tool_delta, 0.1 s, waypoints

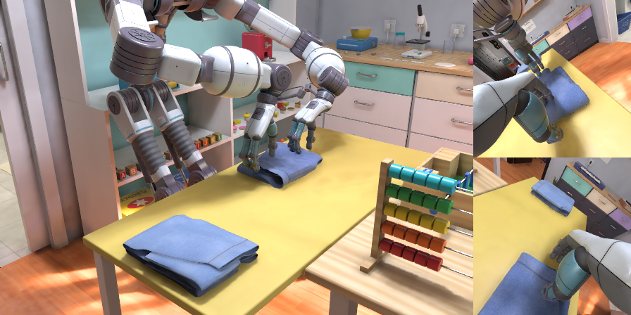R 71 560 1323, 11 99 13, -65 16 -74, 69, tips 21 14 153, 30 102 154, 6 103 155. L 215 590 1496, -10 99 -11, 65 15 75, 69, tips 21 -13 153, 30 -103 155, 5 -103 154. Base. Camera 635, -1 39 92, 100 2 0

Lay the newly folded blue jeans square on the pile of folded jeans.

R500501532498500500501t500500500i500500500m500499500 L500502515499500500500t500499500i500501500m500500500 B501500500
